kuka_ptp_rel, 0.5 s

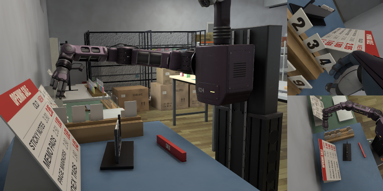R joints 101 53 -99 52 130 -71 -91, 603 -344 175, 33 -7 -94, 21 98 0, 15, tips 13 26 104, 20 53 105, 5 53 105, -9 34 56, -18 33 50. Torso joints 620. Base. Camera 827 753 355, -48 -86 -17, -87 50 -3

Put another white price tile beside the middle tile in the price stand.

PTP_REL {A1 -5.83, A2 0.84, A3 -1.68, A4 1.66, A5 2.49, A6 6.38, A7 -3.97}
GRIP(15.3)
